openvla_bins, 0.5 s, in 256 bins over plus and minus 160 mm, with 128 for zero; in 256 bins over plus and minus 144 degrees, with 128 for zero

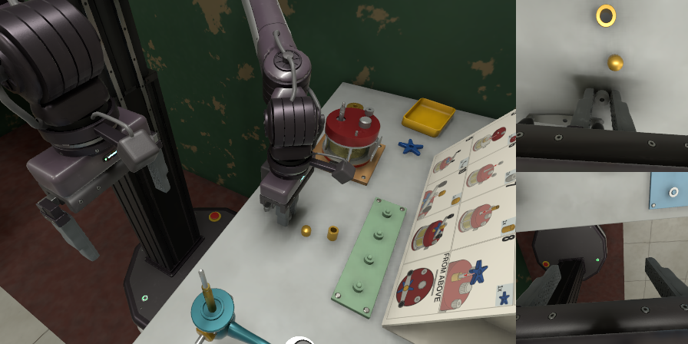R -163 51 400, 3 71 70, -51 61 -60, 110. L 54 78 596, 3 71 70, -52 61 -60, 21. Base. Camera 489, -3 -71 -70

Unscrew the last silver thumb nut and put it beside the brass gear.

128 128 128 128 128 128 255 128 120 120 128 135 134 59 128 128 128
